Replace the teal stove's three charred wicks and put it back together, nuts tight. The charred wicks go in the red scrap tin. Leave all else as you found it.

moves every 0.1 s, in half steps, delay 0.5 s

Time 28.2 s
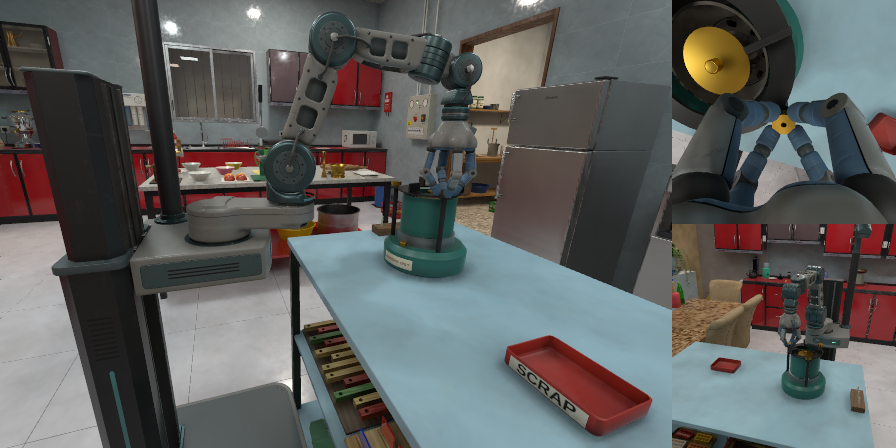C517 R564532444500600500518500402019t500481657i519500656m500519657r480500656e493456436

R500502500500384500500t500519490m501472483
R501502498500384500500
R501502498500384500500
R501502498500384500500
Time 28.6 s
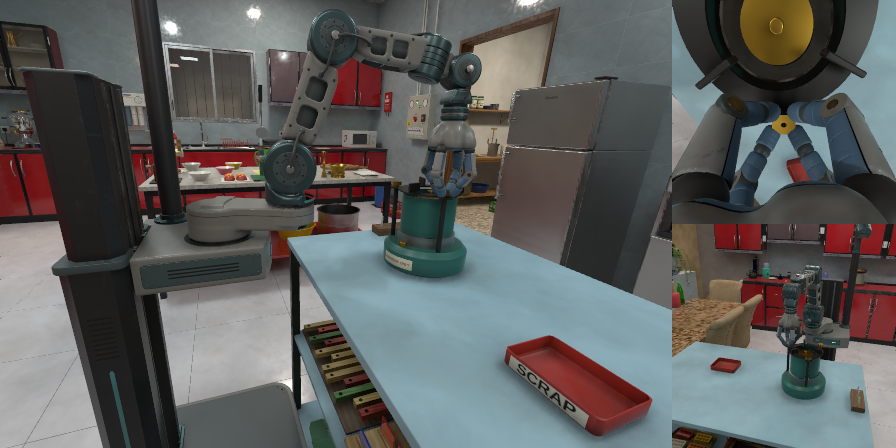C517 R564532444500600500585500447019t500481657i519500656m500519657r480500656e494457433

R501502498499386502500
R501502498499386502500
R501502498500384500500
R500502500500384500500i475501485m501472483r527501484
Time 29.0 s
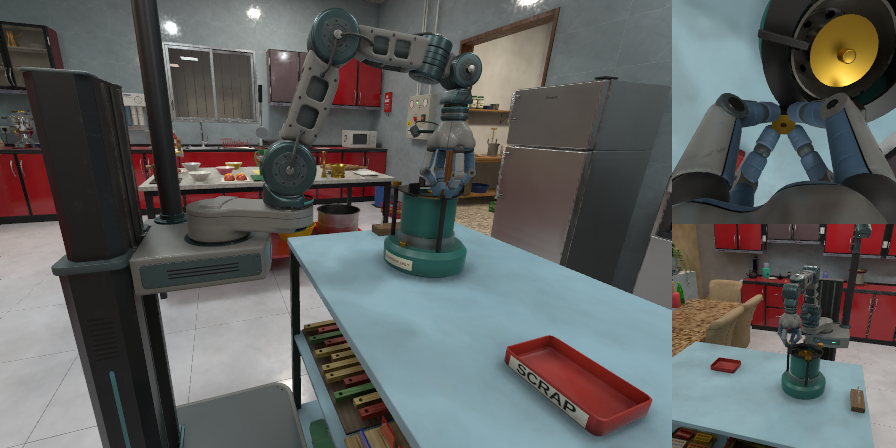C517 R564532444500600500596500526019t500481657i519500656m500519657r480500656e494457430

R500502500500384500500
R502502501500384500500
R502502501500386500500i475501485m501472483r528501484
R502502501500388500500i475501485m501472483r527501484
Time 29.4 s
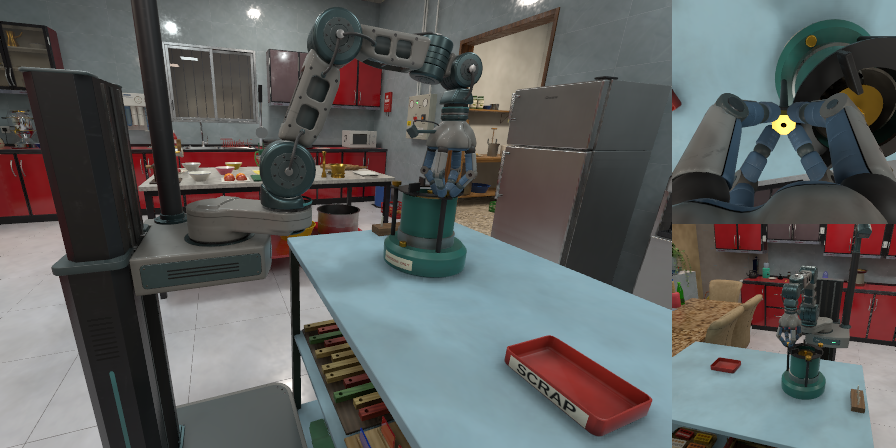C517 R564532444500600500546500589019t500481657i519500656m500519657r480500656e494458428

R500502500500394500500i475501485m501472483r527501484e505508485
R500502500500406500500t500514493i481501490m501478488r521501489
R500502500500430500500t500505498i493500497m500492497r507500497
R500502500500458500500t500499500i501500500m500501500r499500500
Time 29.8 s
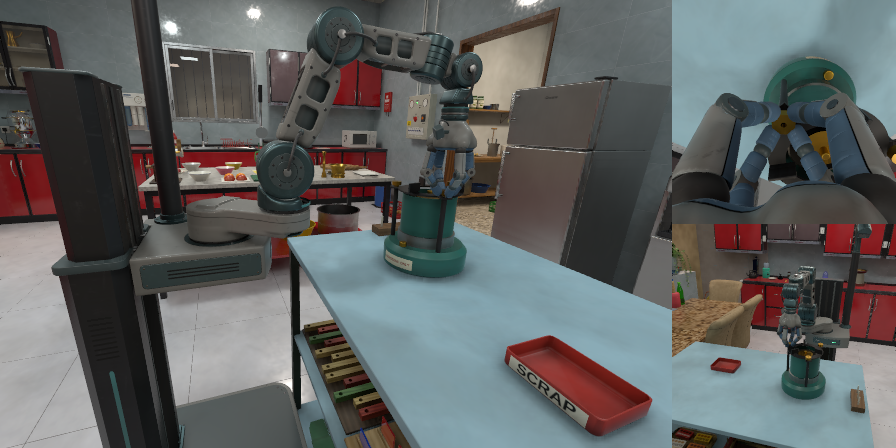C517 R564532444500600500465500594019t500481657i519500656m500519657r480500656e495458426

R500502500500492500500t500497500i503500500m500503500r497500500
R502504501500526500500t500496500i505500500m500505500r496500500
R502502501500560500500
R500500500500584500500t500497500
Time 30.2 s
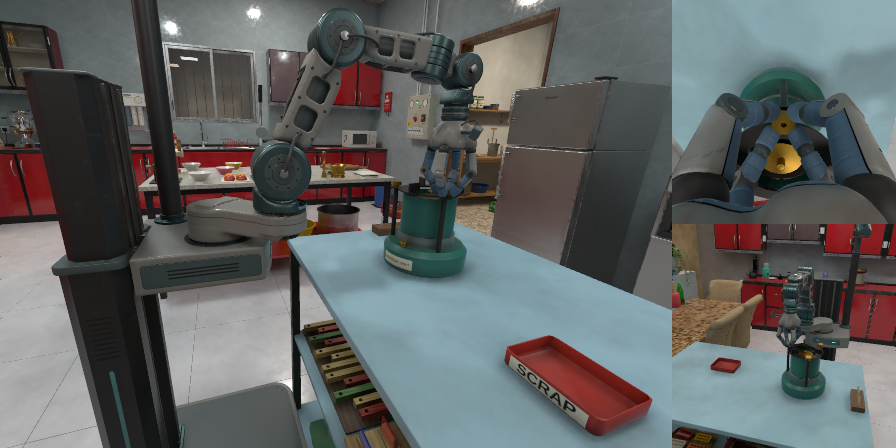C517 R564532444500600500413500548019t500481657i519500656m500519657r480500657e495459423

R500498500500602500500t500497500i502500500m500502500r498500500
R500500500500612500500i502500500
R500500500500614500500m500502500
R500500500500614500500r499500500
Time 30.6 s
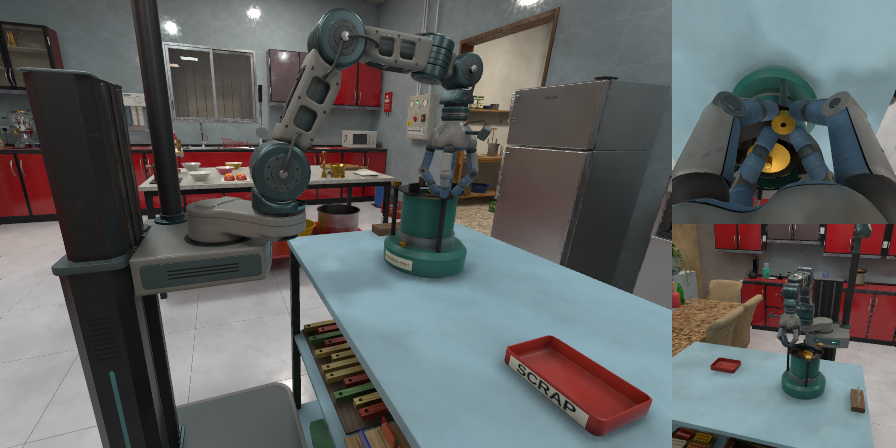C517 R564533444500600500413500550027t500477657i523500657m500523657r476500657e495459424

R500500500500616500500i501500500
R500500500500616500500i501500500
R500500500500616500500i501500500
R500500500500614500500i501500500
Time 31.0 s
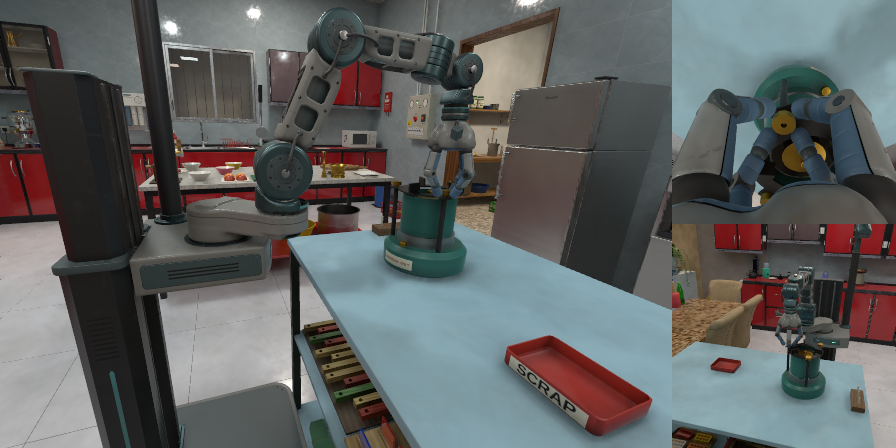C517 R564533444500600500469500595033t500474657i525500657m500526657r474500657e495458426

R500500500500614500500i500500501
R500500500500616500500e501498507
R500500500500616500500
R500500500500614500500
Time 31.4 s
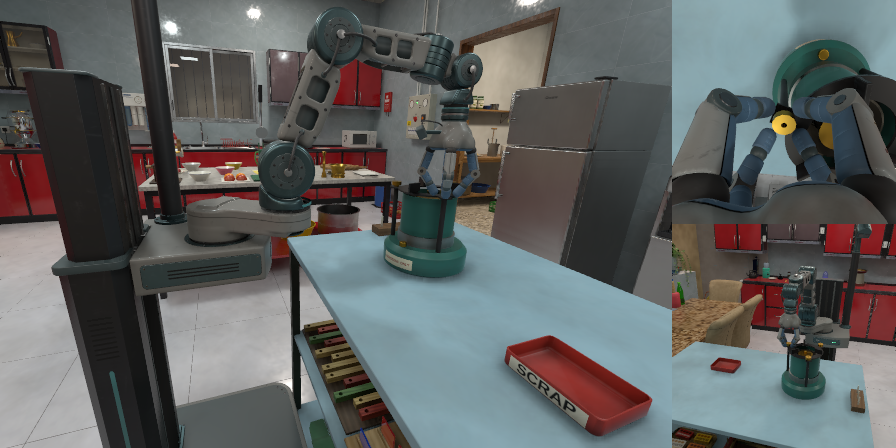C517 R564533444500600500549500587034t500474657i527500657m500527657r474500657e494457428

R499500502500614500500
R499500502500616500500
R501500498500616500500
R501500498500616500500
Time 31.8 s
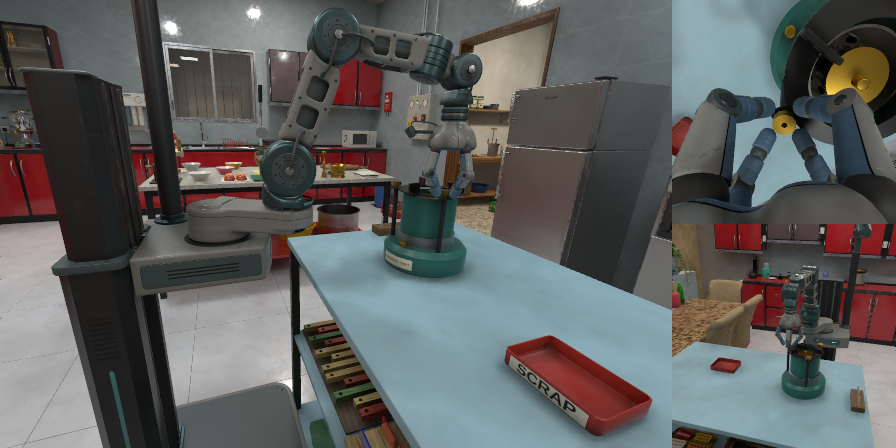C517 R564533444500600500597500523034t500474657i527500658m500527657r474500657e494457430

R500500500500614500500
R500500500500614500500
R500500500500616500500
R500500500498616499500
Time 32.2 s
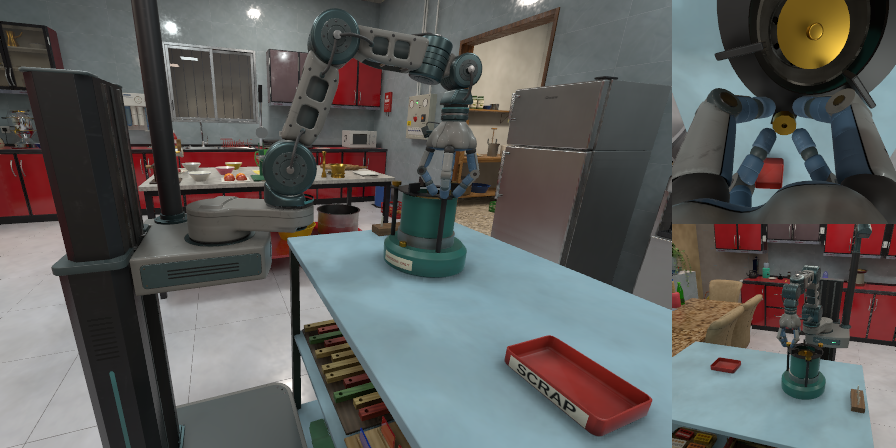C517 R564533444500600500583500444034t500474657i527500658m500527657r474500657e494457434

R500500500498616499500
R500500500500614500500
R500500500500606500500
R500498500500592500500t500504500i495500499m500496500r504500500
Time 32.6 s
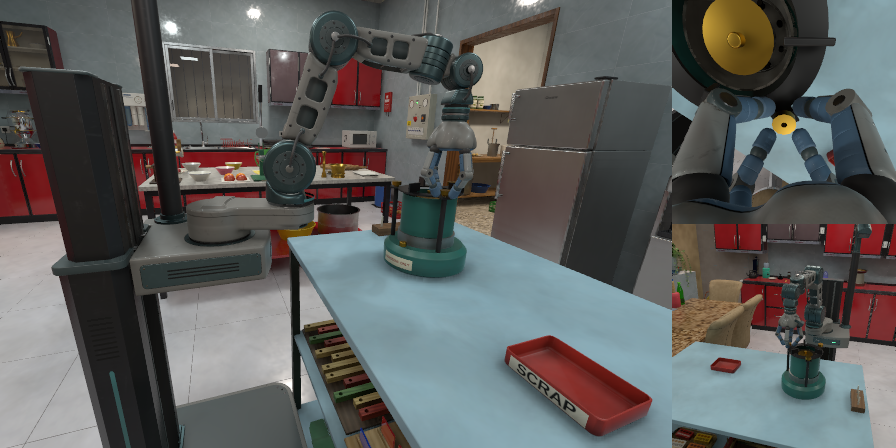C517 R564533444499600500515500401034t500474657i527500658m500527657r474500657e493457438

R499498502498568499500i495500499
R500498500498544499500t500504500i495500500m500496500e498500499
R500500500500522500500t500504500i496500500m500496500r504500500
Rt500504500i501500500m500496500r504500500
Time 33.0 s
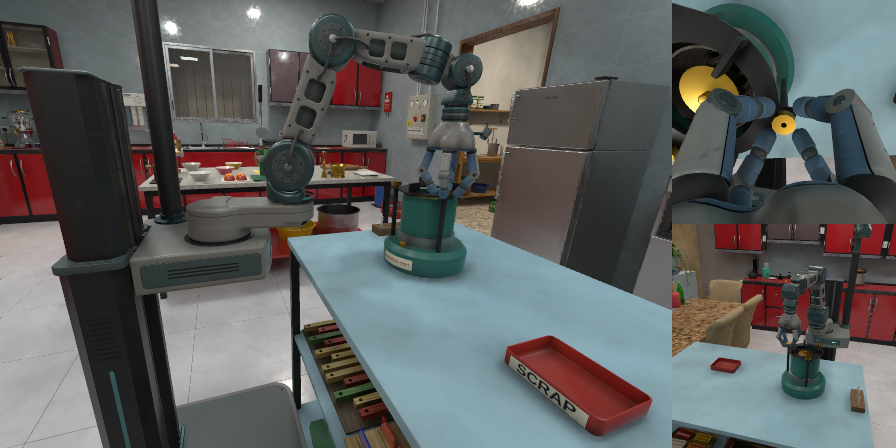C517 R564533444499600500438500422034t500474657i527500658m500527657r474500657e493457441

Rt500499500m500496500
Rt500501500i499500500m500499500r501500500
Rt500508496i487500495m500489495r510500495
R501500498500492500500t500514493i479500490m500482490r518500490
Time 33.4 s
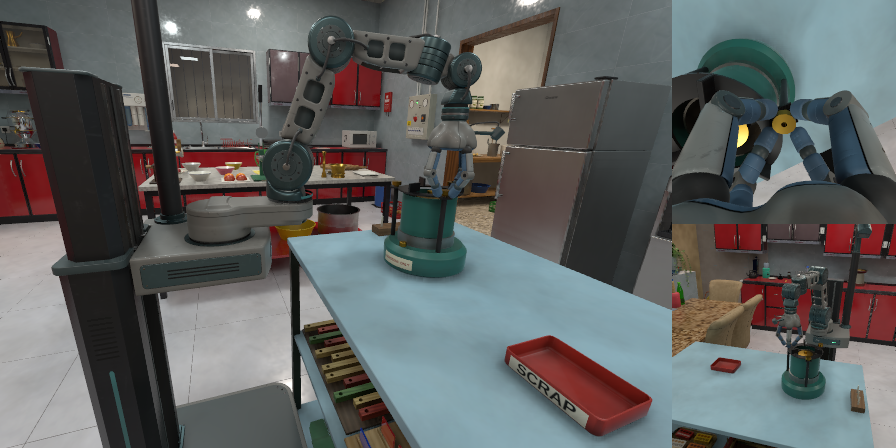C517 R564532444500600500410500456026t500478657i522500657m500523657r477500657e493457442

R501500498500478500500t500514493i479500489m500480489r520500489
R501498498500454500500
R501498498500428500500
R501498498500406500500t500514493i479500489m500479488r521500489
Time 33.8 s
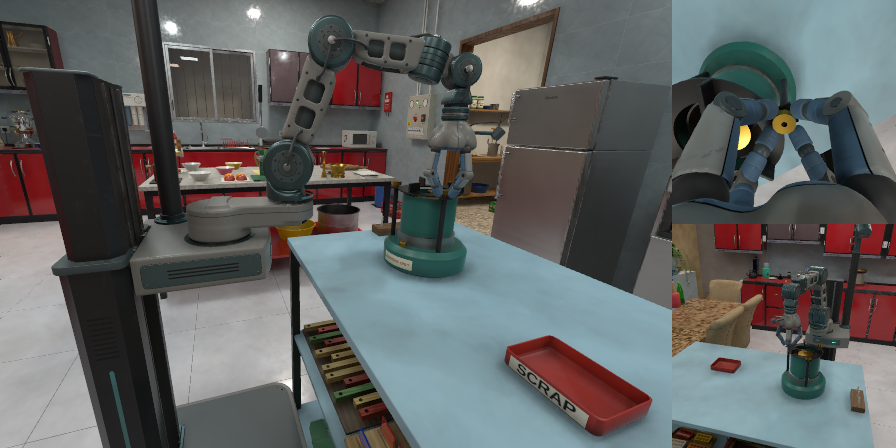C517 R564532444500600500410500457024t500478658i522500657m500521658r479500657e493457442

R501498498501392498500t500516492i476500487m500476486r524500487
R501498498501386498500t500518490i474500484m500474484r526500484
R501498498500386500500i473500484m500473484r527500484
R501498498500386500500
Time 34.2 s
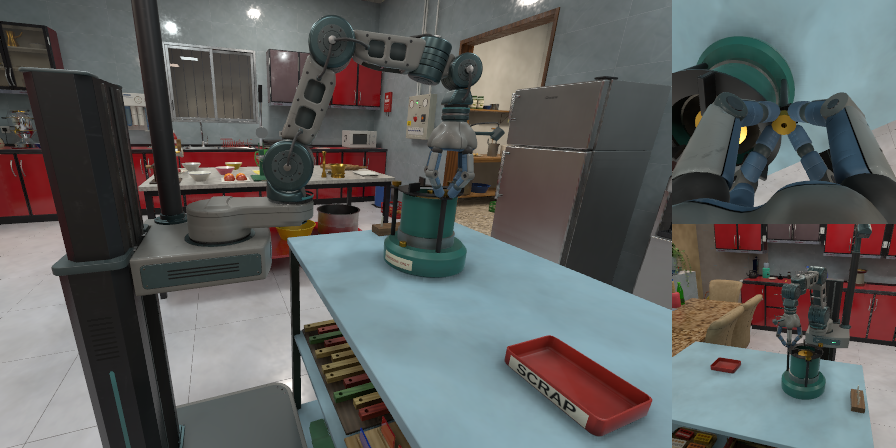C517 R564533444499600500422500437020t500480656i520500656m500519657r480500656e493457441

R501498498500384500500
R501498498500384500500
R501498498500384500500
R501498498502384501500
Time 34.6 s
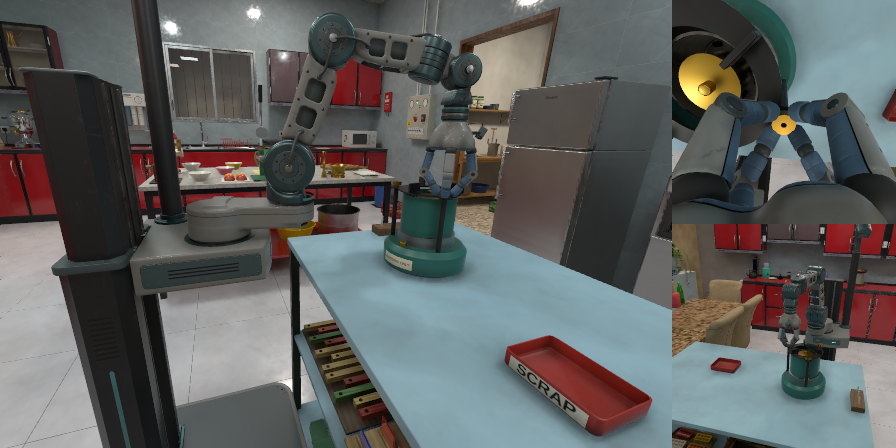C517 R564533444500600500488500401019t500481656i519500656m500519656r481500656e493457438

R501498498502384501500
R501498498500386500500
R501498498500386500500
R501498498500384500500
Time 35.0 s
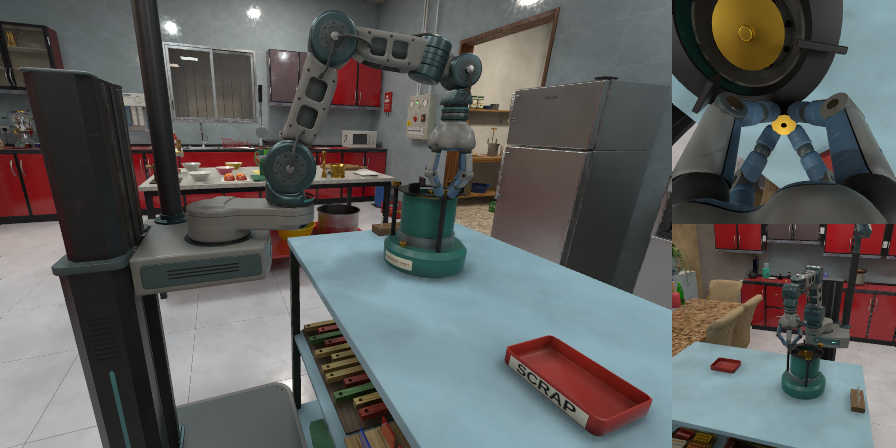C517 R564533444500600500564499423019t500481656i519500656m500519656r481500656e493457435

R501498498500384500500
R501498498500384500500
R501500498500384500500
R501500498500384500500
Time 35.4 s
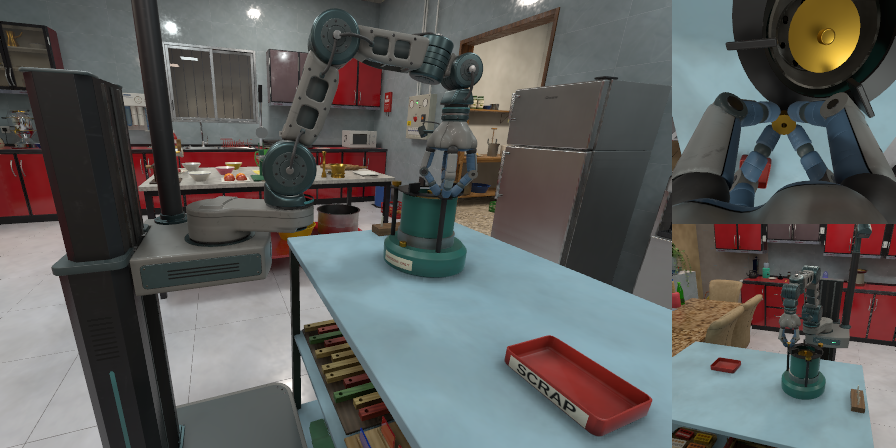C517 R564533444500600500600500495019t500481656i519500656m500519656r481500656e494457431

R501498498500386500500
R501498498500386500500
R501500498500384500500
R501500498500384500500
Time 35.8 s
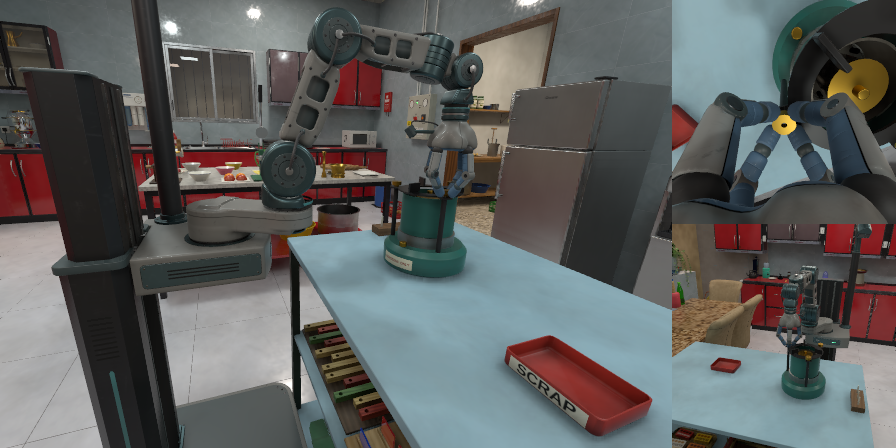C517 R564533444500600500571500571019t500481656i519500657m500519656r481500656e494457429

R501500498500384500500
R501500498500390500500
R501500498501400498500
R501500498501418498500t500509496i486499493m500486493r514499493
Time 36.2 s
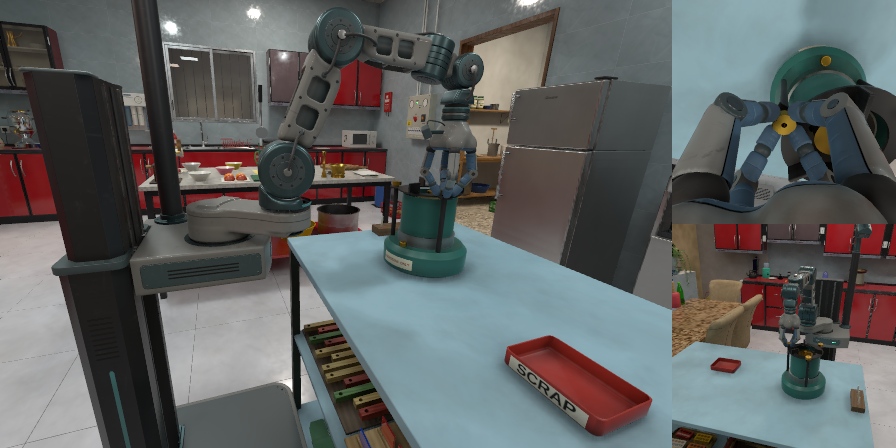C517 R564533444500600500496500600019t500481656i519500656m500519656r481500656e495458426

R501500498500442500500t500499500i501500500m500499500r501500500
R501500498500476500500t500498500i502500500m500502500r498500500
R501500498500510500500t500496500i504500500m500504500r496500500e501502494
R501500498500544500500e499502497
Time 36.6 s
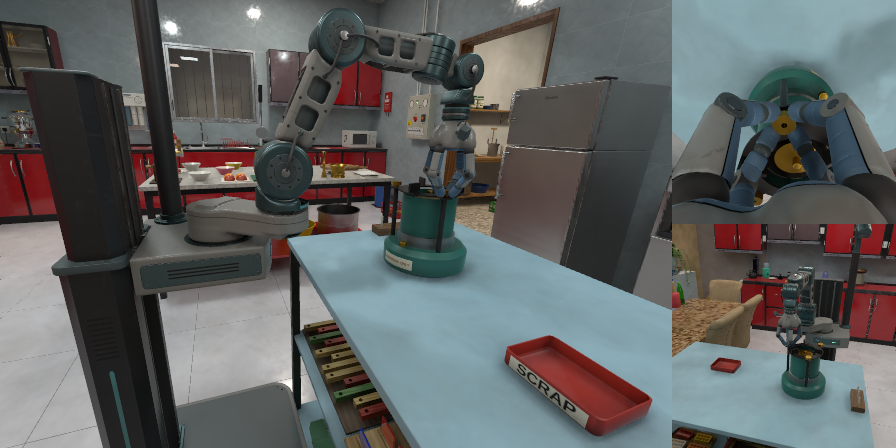C517 R564532444499600500425500567019t500481656i519500656m500519656r481500656e495459424

R500500500500572500500
R499502502500594500500
R499500502500606500500t500499500i502500500m500501500r499500500
R501500498500614500500t500498500m500502500r498500500
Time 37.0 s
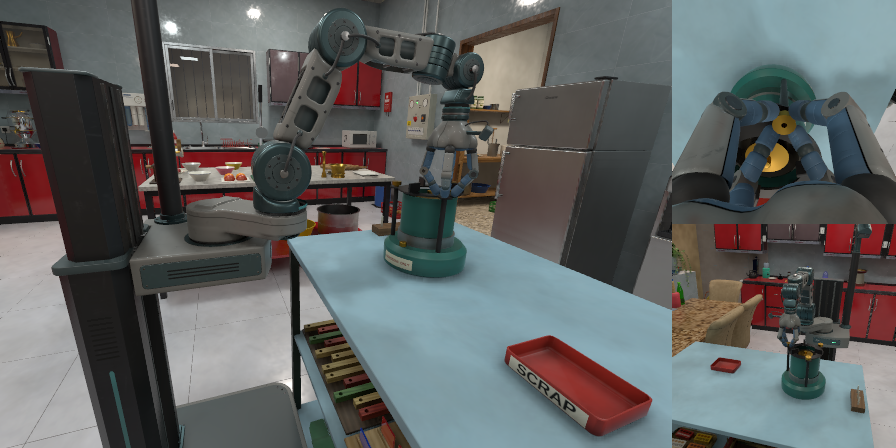C517 R564532444500600500408500539024t500479656i522500657m500522657r479500657e496459423

R500500500499616502500i502500500m500502500
R499500502499614502500t500498501i502500501r498500501
R500500500500614500500
R500500500500616500500
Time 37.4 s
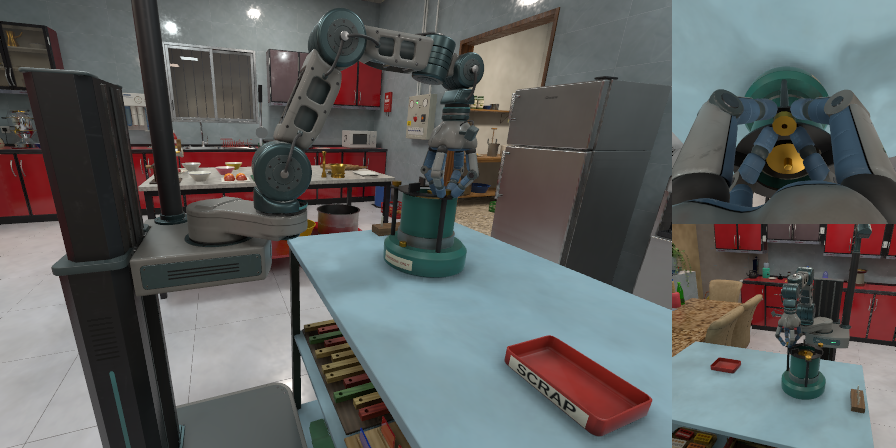C517 R564532444500600500442500581029t500476656i524500657m500524657r476500657e495459425

R500500500500616500500m500501500r499500500e499496506
R500500500500614500500
R500498500500614500500
R500500500500616500500
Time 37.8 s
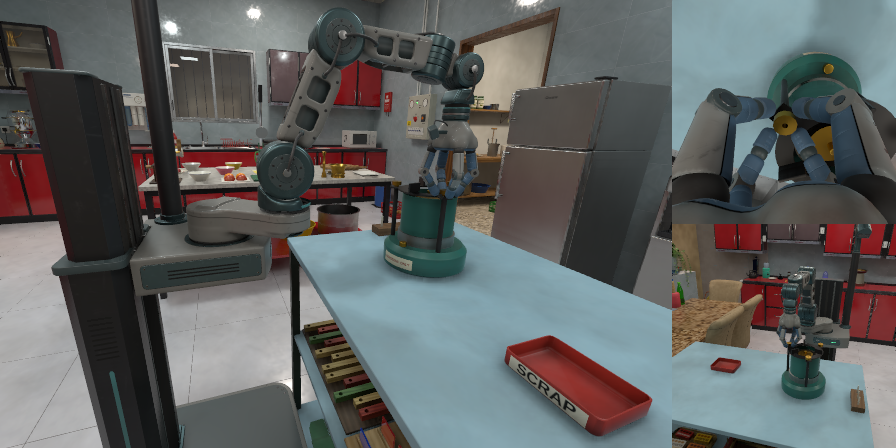C517 R564533444500600500520500598033t500474657i526500657m500526657r474500657e495458427

R500500500500616500500
R500500500500616500500
R500500500500616500500
R500500500500614500500
